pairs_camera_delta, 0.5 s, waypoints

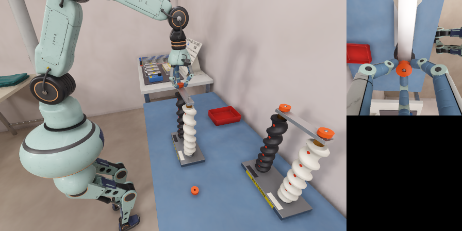R 33 -144 709, 7 83 55, -97 -8 24, 28, tips 0 -21 147, 18 11 148, -20 11 147. Base. Camera 619, -7 -83 -56

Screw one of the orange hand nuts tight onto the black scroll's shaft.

position x=+0 y=+0 z=+0 rotation rx=+2.5 ry=+29.6 rz=+20.0 grip=-17 thumb thumb_x=+0 thumb_y=+9 thumb_z=-5 index index_x=-11 index_y=-6 index_z=-6 middle middle_x=+13 middle_y=-8 middle_z=-6 | base forward=+0 left=+0 turn_left=+0.0
